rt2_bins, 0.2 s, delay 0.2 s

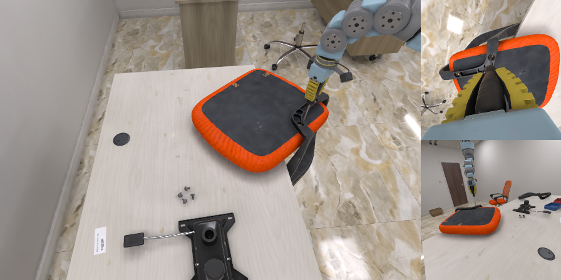R 787 -63 246, 0 0 -100, 38 92 0, 17. Base. Camera 839 695 854, 26 -57 -78, -92 -39 -2

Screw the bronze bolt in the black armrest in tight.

0 128 128 126 128 128 128 243 128 128 128
